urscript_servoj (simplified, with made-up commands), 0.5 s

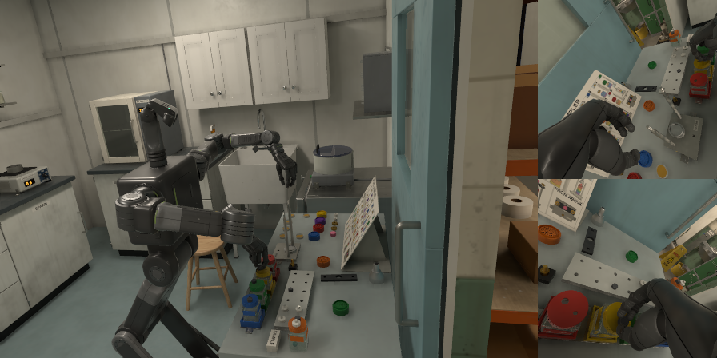R joints 81 -1 -112 116 49 -104 141, 305 40 114, 0 0 -100, 94 -33 0, 9, tips 15 33 124, 25 55 126, 7 59 125, -10 43 57, -22 42 52. L joints 69 99 -63 113 112 -62 -28, 351 415 303, 0 0 -100, -77 64 0, 27, tips 15 -26 125, 24 -67 125, 6 -68 125, -10 -40 66, -21 -39 60. Torso joints 369. Base. Camera 704 -1139 867, -25 91 -32, 97 23 -10
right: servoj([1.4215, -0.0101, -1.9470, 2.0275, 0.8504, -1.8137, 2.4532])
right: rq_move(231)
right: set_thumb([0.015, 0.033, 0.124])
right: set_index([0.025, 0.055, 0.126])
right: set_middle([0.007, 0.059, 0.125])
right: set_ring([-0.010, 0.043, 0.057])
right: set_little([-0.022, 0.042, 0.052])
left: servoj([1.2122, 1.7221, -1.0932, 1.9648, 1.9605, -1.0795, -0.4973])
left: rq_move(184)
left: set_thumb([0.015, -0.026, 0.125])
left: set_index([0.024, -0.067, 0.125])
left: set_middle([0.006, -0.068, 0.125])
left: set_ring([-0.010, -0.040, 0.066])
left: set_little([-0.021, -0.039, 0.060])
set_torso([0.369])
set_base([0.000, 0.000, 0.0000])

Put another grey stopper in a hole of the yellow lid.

right: servoj([1.4098, -0.0117, -1.9598, 2.0173, 0.8360, -1.8060, 2.4551])
right: rq_move(255)
right: set_thumb([0.017, 0.048, 0.120])
right: set_index([0.022, 0.046, 0.122])
right: set_middle([0.006, 0.052, 0.122])
right: set_ring([-0.010, 0.043, 0.056])
right: set_little([-0.022, 0.042, 0.051])
left: rq_move(183)
set_base([0.000, 0.000, -0.0001])
